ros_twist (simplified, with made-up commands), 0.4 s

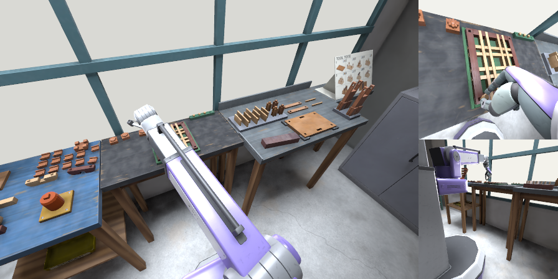R 648 126 884, -25 25 -93, 66 -66 -36, 0, tips 15 36 122, 16 62 122, 6 33 77, -8 29 70, -17 31 62. Base. Camera 32 138 1487, 67 -30 -68, -41 -91 0

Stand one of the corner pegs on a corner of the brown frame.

twist: {linear: {x: -0.003, y: 0.000, z: -0.026}, angular: {x: 0.04, y: 0.03, z: -0.02}}
gripper: {position: 0.000}
thumb: {thumb_x: 0.000, thumb_y: 0.000, thumb_z: 0.000}
index: {index_x: 0.000, index_y: 0.000, index_z: 0.000}
middle: {middle_x: 0.000, middle_y: 0.000, middle_z: 0.000}
ring: {ring_x: 0.001, ring_y: 0.003, ring_z: 0.004}
little: {little_x: 0.000, little_y: -0.001, little_z: 0.004}
cmd_vel: {linear: {x: 0.000, y: 0.000}, angular: {z: 0.000}}
